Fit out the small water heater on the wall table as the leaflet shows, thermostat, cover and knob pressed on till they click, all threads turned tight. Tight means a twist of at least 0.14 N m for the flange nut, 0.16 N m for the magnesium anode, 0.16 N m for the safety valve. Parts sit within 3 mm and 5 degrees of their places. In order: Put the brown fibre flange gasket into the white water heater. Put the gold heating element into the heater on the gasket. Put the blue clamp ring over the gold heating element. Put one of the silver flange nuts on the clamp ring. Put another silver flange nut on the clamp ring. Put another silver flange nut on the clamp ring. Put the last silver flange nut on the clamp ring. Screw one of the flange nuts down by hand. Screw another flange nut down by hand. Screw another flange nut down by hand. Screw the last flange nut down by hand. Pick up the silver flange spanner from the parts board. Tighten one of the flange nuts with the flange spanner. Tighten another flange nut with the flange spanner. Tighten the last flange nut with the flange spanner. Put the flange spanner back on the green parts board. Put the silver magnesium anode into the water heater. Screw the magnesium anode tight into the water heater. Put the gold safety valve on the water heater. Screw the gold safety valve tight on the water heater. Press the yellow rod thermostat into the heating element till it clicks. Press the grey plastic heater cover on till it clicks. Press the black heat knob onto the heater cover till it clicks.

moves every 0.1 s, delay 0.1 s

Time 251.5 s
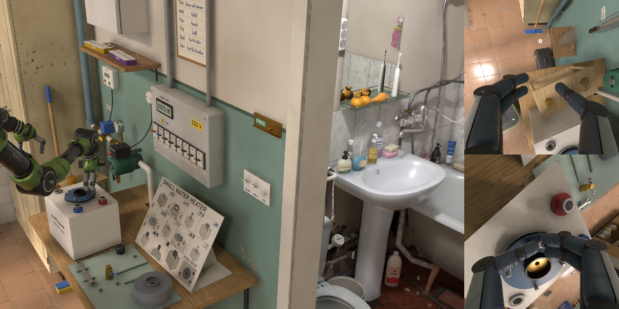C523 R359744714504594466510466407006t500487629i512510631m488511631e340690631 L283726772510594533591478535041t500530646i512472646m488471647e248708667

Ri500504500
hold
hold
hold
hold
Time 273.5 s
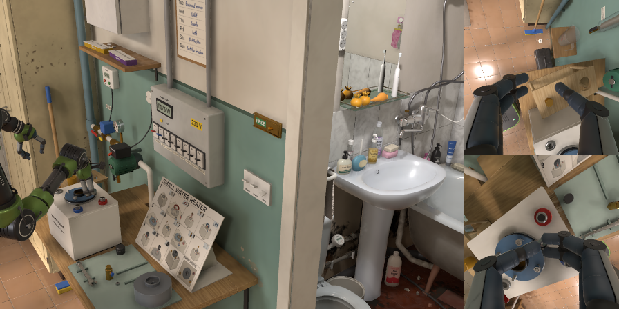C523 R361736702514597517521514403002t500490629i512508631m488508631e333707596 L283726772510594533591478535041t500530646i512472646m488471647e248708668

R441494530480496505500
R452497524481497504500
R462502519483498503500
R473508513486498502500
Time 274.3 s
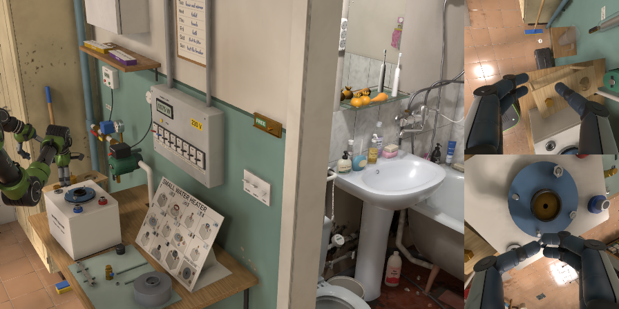C523 R334738716507598481527480406002t500490629i512508631m488508631e330696624 L283726772510594533591478535041t500530646i512472646m488471647e248708667

hold
R500500498500500500500
hold
hold
R500499499
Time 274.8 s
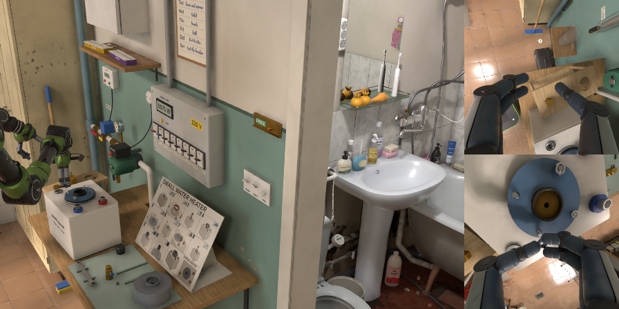C523 R333739716507598480527479406002t500490629i512508631m488508631e330695625 L283726772510594533591478535041t500530646i512472646m488471647e248708667

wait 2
R502504500495500500500
R504509500490500499500
R504511500490500499500
R503510500
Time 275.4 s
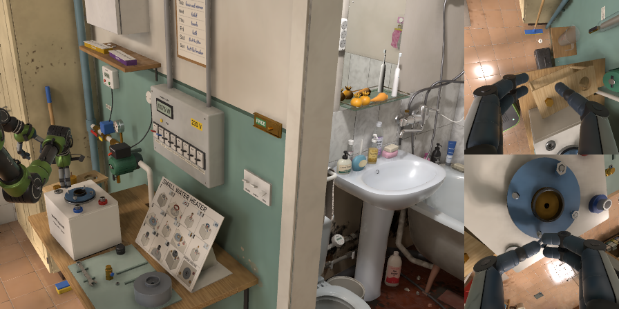C523 R334740716507597476527475407002t500490629i512508631m488508631e330694628 L283726772510594533591478535041t500530646i512472646m488471647e248708667

R501508499
R500507498
hold
R500502498500500500500m500499500
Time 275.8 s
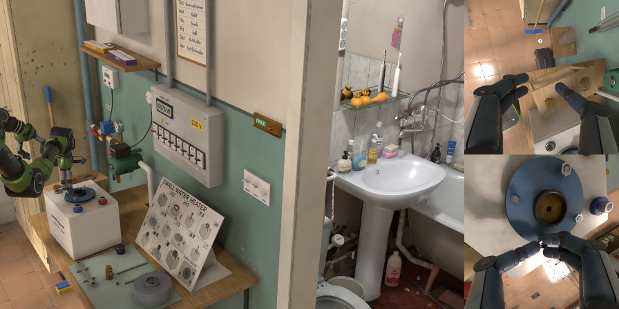C523 R334743717508595470527469409002t500490629i512508631m488508631e330692630 L283727772510594533591478535041t500530646i512472646m488471647e248708667

hold
Rt500499500i500501500m500501500
Rt500497500i500502500m500502500
Rt500496500i500504500m500504500
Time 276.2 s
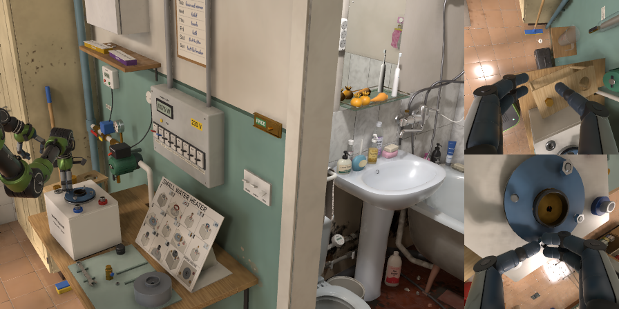C523 R334744716508595470527469409002t500490629i512509631m488509631e330691631 L283726772510594533591478535041t500530646i512472646m488471647e248708667

Rt500495500i500506500m500506500
Rt500497500
hold
hold
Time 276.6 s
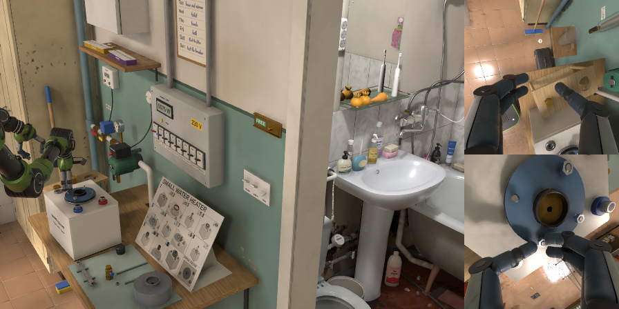C523 R334744717508595470527469409012t500485629i512514631m488514631e330691630 L283726772510594533591478535041t500530646i512472646m488471647e248708667

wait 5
R500499497
hold
hold
hold
R501491497502501500500t500497501i500503500m500502500
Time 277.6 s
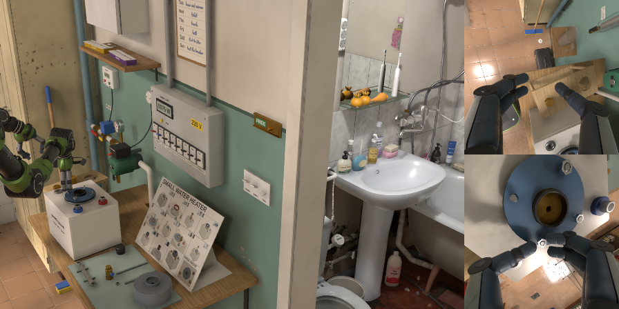C523 R334744716508595470527469409014t500484629i512515631m488515631e330692630 L283726772510594533591478535041t500530646i512472646m488471647e248708667

R503483495504502499500
R508476487510504499500t500497500
R515474477517506498500i500501500
R527480461523508497500
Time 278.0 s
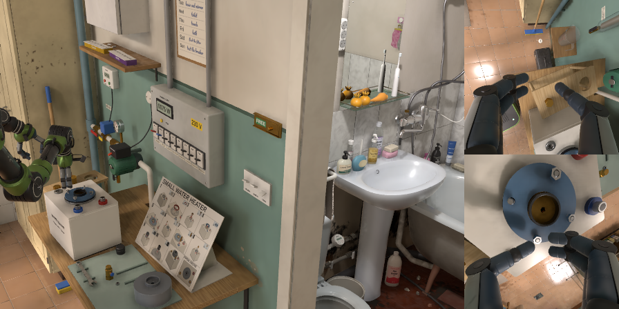C523 R336739715508597476525475406019t500482630i512518631m488517631e330694627 L283727772510594533591478535041t500530646i512472646m488471647e248708667

R537487448526511495500
R545494437526513494500
R549498432526515494500
R550502430524517494500
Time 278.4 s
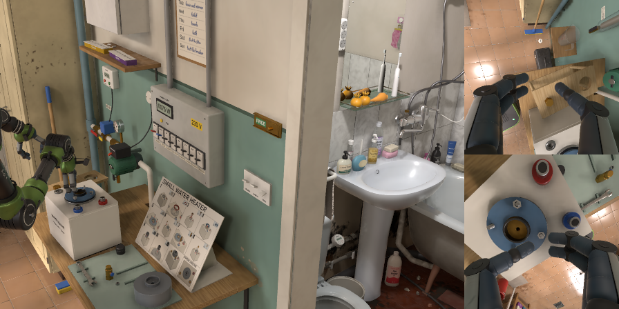C523 R348735700511599503512501401019t500481629i512518631m488517631e331705603 L283726772511594533591478535041t500530646i512472646m488471647e248708667

R550507430522518494500
R548517433518519495500
R546529437515520496500
R543541441511520498500
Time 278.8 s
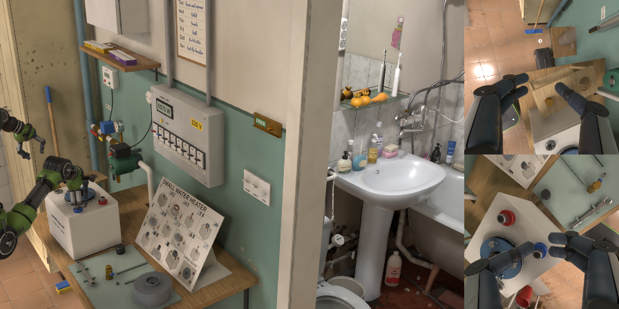C523 R364738679519596523494525403019t500481629i512518631m488517631e326710573 L283726772511594533591478535041t500530646i512472646m488471647e248708668

R542548444507521500500
R541552446503520502500
R541553447499520505500
R541554448495520507500
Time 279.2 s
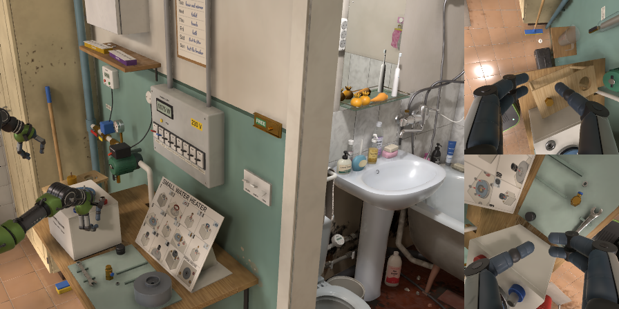C523 R378753662523594526473532409019t500481629i512518631m488517631e317708557 L283726772510594533591478535041t500530646i512472646m488471647e248708668

R540553448492519510500
R538551452490517511500
R535548456490515513500
R528546465490512513500
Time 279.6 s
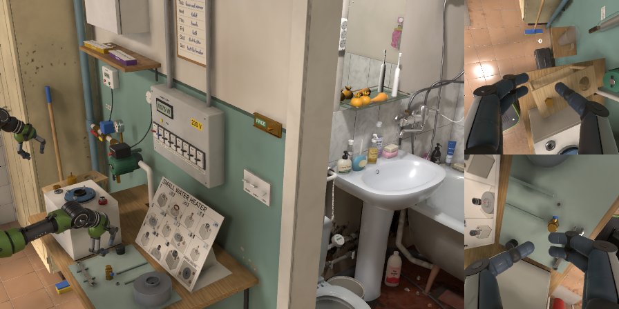C523 R390769646516598514452520415019t500481629i512518631m488517631e314708560 L283726772510594533591478535041t500530646i512472646m488471647e248708668

R522543473491510513500
R514539483492508511500
R508532490493506509500
R503521495
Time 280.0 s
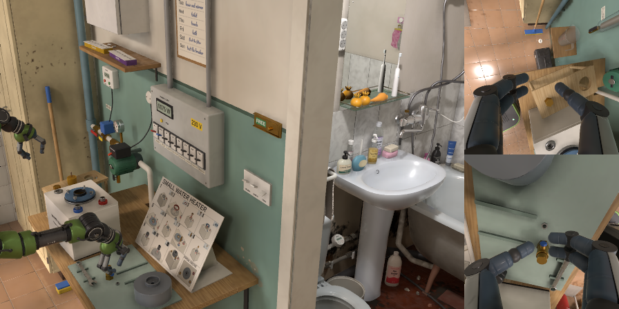C523 R397783638503600503441505420019t500481629i512518631m488517631e319710568 L283726772510594533591478535041t500530646i512472646m488471647e248708668

R501510497
hold
hold
hold
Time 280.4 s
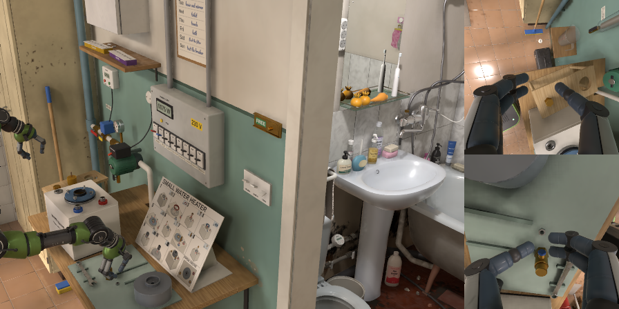C523 R398787637500600500439500421019t500481629i512518631m488517631e322710570 L283726772510594533591478535041t500530646i512472646m488471647e248708668

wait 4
R499500500
hold
hold
hold
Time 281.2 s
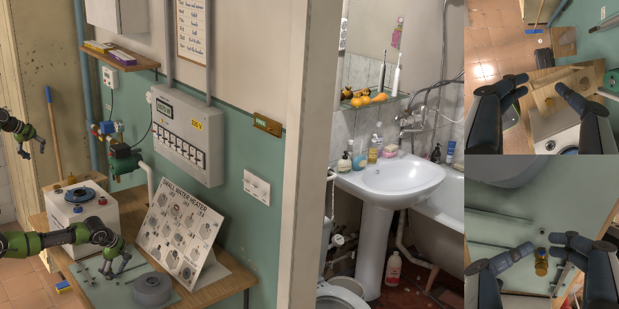C523 R398787637500600500439500421019t500481629i512518631m488517631e322710570 L283726772510594533591478535041t500530646i512472646m488471647e248708668

R500509499500500501500
R501518500
R500526499
R500527499
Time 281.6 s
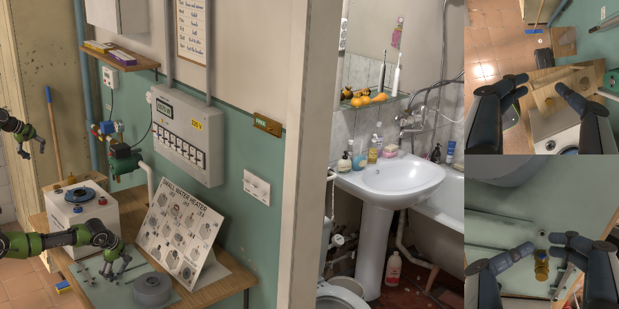C523 R398791637499600500439500421019t500481629i512518631m488517631e323710571 L283726772510594533591478535041t500530646i512472646m488471647e248708668

R499523499
R500516499
hold
R499504499
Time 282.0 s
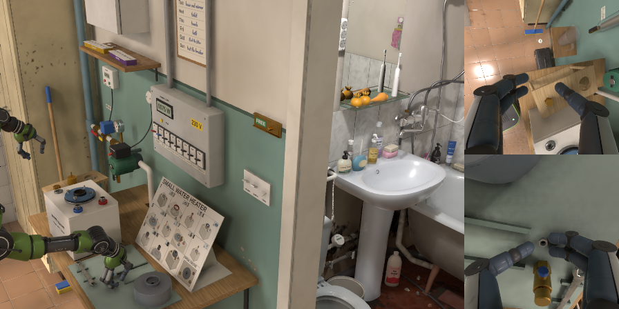C523 R398798638499600500439500421019t500481629i512518631m488517631e325710573 L283726772510594533591478535041t500530646i512472646m488471647e248708668

hold
hold
Rt500500501
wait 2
R500501498
Rt500504501i500495500m500495500
hold
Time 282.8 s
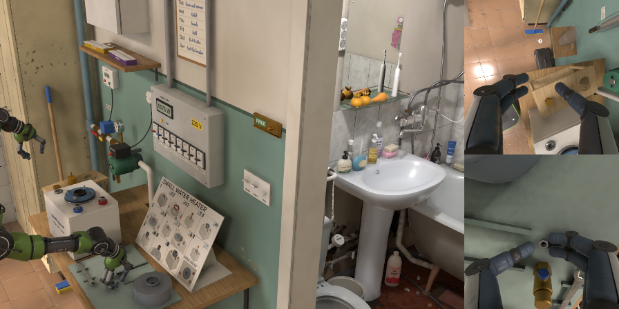C523 R398798638500600500439500421018t500482629i512518631m488517631e325710573 L283726772510594533591478535041t500530646i512472646m488471647e248708668

Rt500505500i500495499m500494499
Rt500505500i500495499m500494499
Rt500505500i500495500m500494500
Rt500504500i500495500m500495500
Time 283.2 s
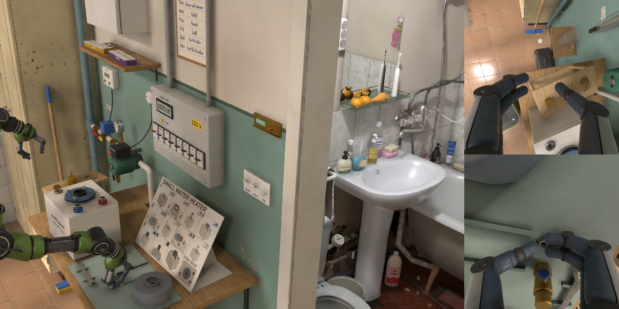C523 R398798638500600500439500421006t500488629i512512630m488510631e325710573 L283726772510594533591478535041t500530646i512472646m488471647e248708668

Rt500500501i500495500m500495500
Ri500499499m500499499
Rt500501499m500499499
hold
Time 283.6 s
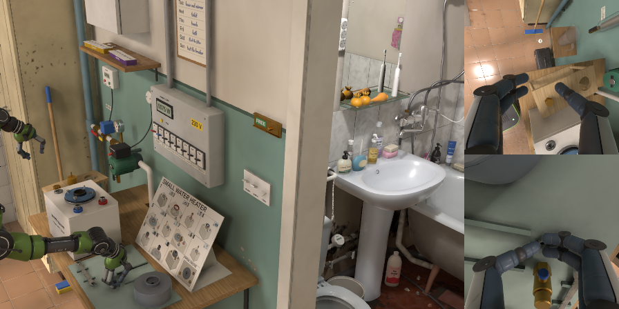C523 R398798637500600500439500421003t500489629i512509631m488507631e325710573 L283726772510594533591478535041t500530646i512472646m488471647e248708668

hold
R499499499
R499497498
R499495499
R500492499
